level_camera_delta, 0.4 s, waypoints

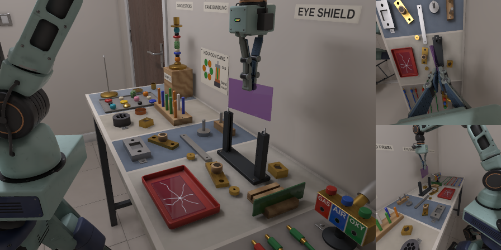R 155 203 706, 2 100 -5, 82 1 57, 3. Base. Camera 461, -1 41 91, 100 1 0

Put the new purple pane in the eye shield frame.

R498510514500518499497 B500500500
